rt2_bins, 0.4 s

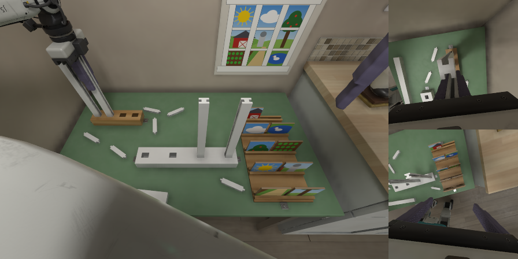R 406 -172 1165, 0 0 -100, 0 -100 0, 128. L 444 579 948, 0 0 -100, 92 40 0, 19. Base. Head 24 53. Camera 138 30 1341, 55 24 -80, 41 -91 0

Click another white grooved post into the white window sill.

0 128 128 128 128 128 128 0 127 122 164 128 128 128 255 128 128 128 128 128
